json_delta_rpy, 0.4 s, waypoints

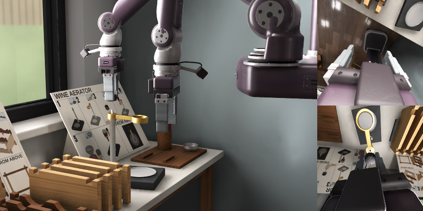R 543 -68 273, -1 0 -100, -4 100 0, 30. L 318 141 240, 0 0 -100, 0 -100 0, 94. Base. Camera 70 1258 481, 23 -96 -17, -97 -24 0

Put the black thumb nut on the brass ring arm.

{"right": {"position": {"x": -1.0, "y": -0.3, "z": -27.9}, "rotation": {"roll": 0.0, "pitch": 0.1, "yaw": 0.0}, "grip": 0.00}, "left": {"position": {"x": 0.2, "y": 0.0, "z": -0.1}, "rotation": {"roll": 0.1, "pitch": 0.0, "yaw": 0.0}}, "base": {"forward": 0.1, "left": 0.1, "turn_left": 0.0}}
